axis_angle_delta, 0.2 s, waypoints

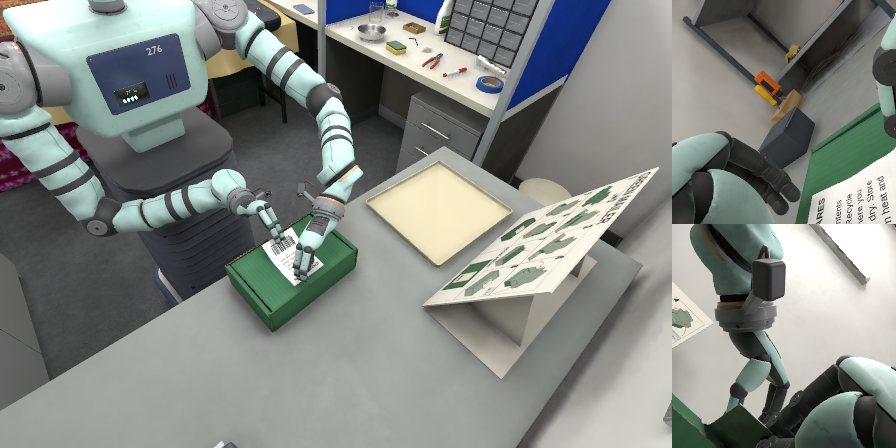R 506 18 917, 88 -6 -47, 47 -8 88, 0, tips 13 32 105, 18 41 105, 4 43 106. L 603 3 911, 17 -36 -91, -40 82 -40, 18, tips 13 -25 104, 17 -56 105, 4 -56 105. Base. Camera 900 -232 1484, -45 48 -75, 71 71 3

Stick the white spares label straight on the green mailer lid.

right position: 0.1 0.0 0.2; gripper: 0.2; thumb: 0.0 -0.1 0.0; index: 0.0 0.3 0.1; middle: 0.0 0.3 0.0
left position: 0.0 0.0 -0.5; rotation: 0.19 0.97 0.17 0.1; gripper: 2.7; thumb: 0.0 0.9 0.1; index: 0.0 0.1 0.0; middle: 0.0 0.0 0.0
base: 0.0 0.0 0.0
